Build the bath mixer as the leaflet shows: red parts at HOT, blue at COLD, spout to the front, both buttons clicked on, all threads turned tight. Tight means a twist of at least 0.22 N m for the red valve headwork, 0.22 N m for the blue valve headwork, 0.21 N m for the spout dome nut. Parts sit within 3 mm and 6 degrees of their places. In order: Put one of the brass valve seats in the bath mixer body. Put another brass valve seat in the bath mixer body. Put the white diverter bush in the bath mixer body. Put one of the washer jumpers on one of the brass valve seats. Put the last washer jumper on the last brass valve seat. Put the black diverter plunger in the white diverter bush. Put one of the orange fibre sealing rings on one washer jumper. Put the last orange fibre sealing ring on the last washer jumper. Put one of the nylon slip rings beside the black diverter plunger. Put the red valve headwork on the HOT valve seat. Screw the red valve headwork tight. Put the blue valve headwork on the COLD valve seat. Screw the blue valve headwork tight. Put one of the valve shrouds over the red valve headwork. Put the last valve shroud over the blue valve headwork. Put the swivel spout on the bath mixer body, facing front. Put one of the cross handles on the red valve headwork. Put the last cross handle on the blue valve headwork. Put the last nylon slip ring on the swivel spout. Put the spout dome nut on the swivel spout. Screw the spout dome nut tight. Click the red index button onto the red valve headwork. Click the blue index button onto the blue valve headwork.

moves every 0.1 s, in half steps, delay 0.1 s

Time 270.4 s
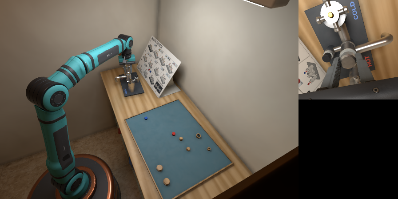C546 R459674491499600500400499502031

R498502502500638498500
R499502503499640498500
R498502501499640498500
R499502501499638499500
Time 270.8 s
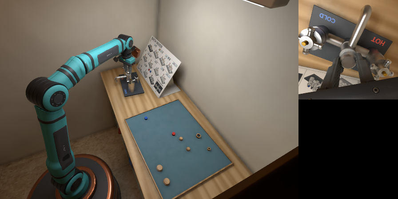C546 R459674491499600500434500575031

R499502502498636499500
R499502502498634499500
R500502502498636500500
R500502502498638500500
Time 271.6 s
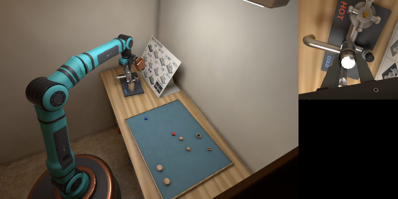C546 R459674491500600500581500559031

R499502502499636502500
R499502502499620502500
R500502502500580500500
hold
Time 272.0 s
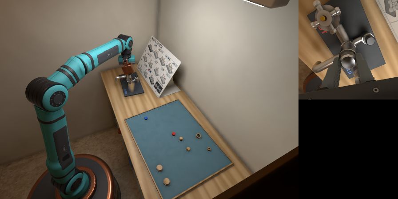C546 R459674491500600500599500487030

hold
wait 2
R498500500500500500500
hold
hold
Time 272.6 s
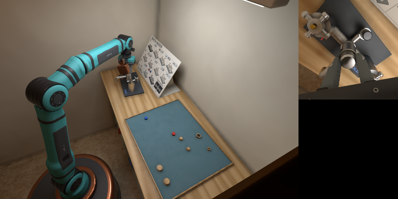C546 R459674491500600500597500477030

hold
R498502500500500500512
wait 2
R498500500
R498500500500488500500
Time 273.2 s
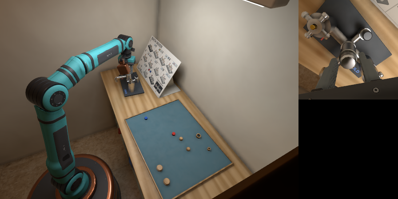C546 R459674491500600500597500477042

R498500500500452500500
R500500500500412500500
R500500500500382500500
R500500500500370500500
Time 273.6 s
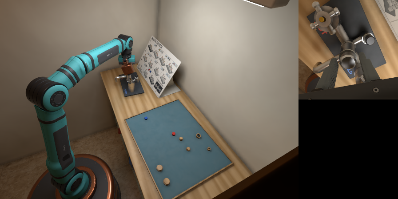C546 R459674491500600500598500519042

R498502500500364500500
R498502499501362498500
R497500501501362498500
R497500500501362499500
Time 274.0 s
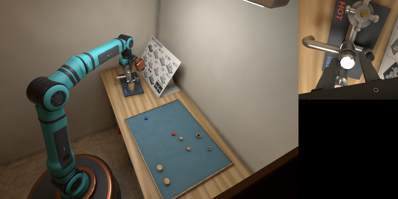C546 R460674491500600500553500585042

R497500499500362500500
R498500501500362500500
R498500500500362500500
R498500500502362500500
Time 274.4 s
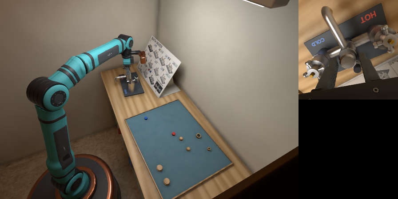C546 R459674491500600499473501596042

R498500499502362501500
R498500499502362501500
R498500499500362500500
R498502501500362500500
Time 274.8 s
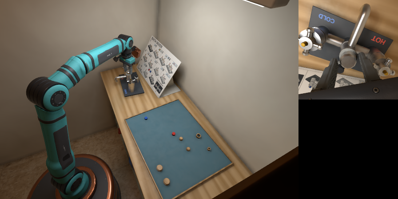C546 R459674491500600500411500545042

R498500501502362499500
R498502501502362501500
R498500498500362500500
R498502500500362500500
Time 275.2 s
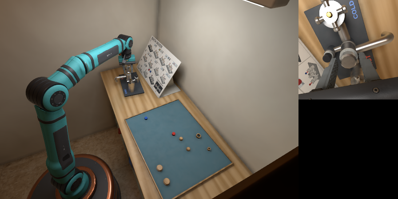C546 R459674491500600500407500464042

R498500499500362500500
R499500502499362502500
R500500500499362501500
R498502501500362500500
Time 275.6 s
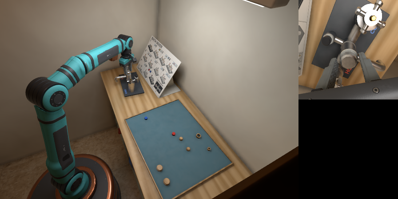C546 R459674491500600500464500407042

R498502501500364500500
R498500500500396500500
R498500500500440500500
hold
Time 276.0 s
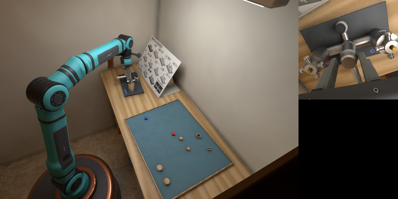C546 R460674491499600500528500404042

hold
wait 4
R496500499
hold
hold
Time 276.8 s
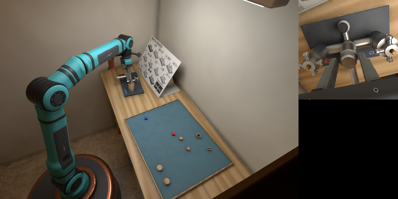C546 R459674491499600500530500405042

hold
R498502499500500500476
R498502499500508500500
R498502499498546499500
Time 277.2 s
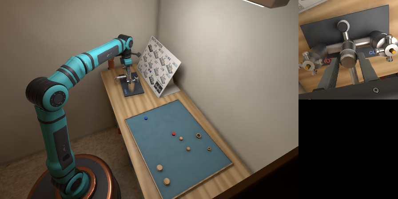C546 R459674491500600500530500405030

R498502499498590499500
R498502500500624500500
R498502500500636500500
R498502500500638500500
